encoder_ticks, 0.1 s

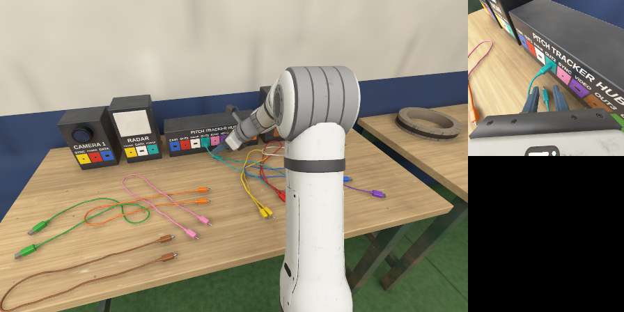R joints 9 26 101 62 48 -105, 674 54 50, 41 60 -69, 82 -57 -1, 28. Torso joints 335. Base. Head -12 38. Camera 8 133 530, 77 -16 -61, -20 -98 0
2146,2346,3199,2750,2593,851,28,335,0,0,2048,1916,2477

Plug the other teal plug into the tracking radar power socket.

2143,2356,3212,2769,2581,826,28,335,0,0,2048,1917,2478
